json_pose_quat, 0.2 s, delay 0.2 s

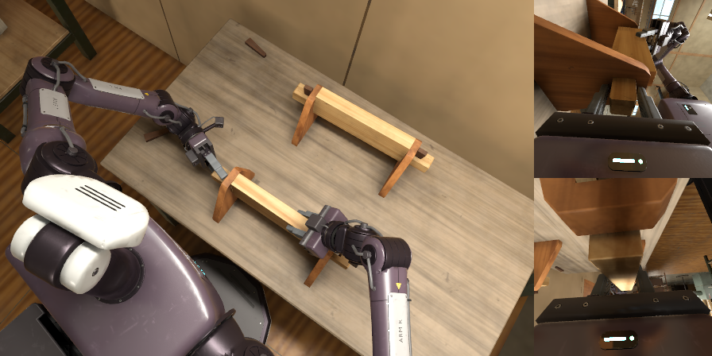R 381 -74 967, -13 69 -71, -98 -18 0, 36. L 338 151 923, -14 -99 -1, 0 -1 100, 48. Base. Camera 152 -200 2017, 23 23 -94, 71 -70 0
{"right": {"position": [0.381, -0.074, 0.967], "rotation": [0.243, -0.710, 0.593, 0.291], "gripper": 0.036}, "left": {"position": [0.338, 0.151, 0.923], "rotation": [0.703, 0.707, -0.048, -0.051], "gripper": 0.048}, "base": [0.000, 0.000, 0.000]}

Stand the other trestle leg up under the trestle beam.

{"right": {"position": [0.381, -0.073, 0.969], "rotation": [0.245, -0.709, 0.593, 0.293], "gripper": 0.000}, "left": {"position": [0.339, 0.143, 0.923], "rotation": [0.704, 0.707, -0.048, -0.050]}}
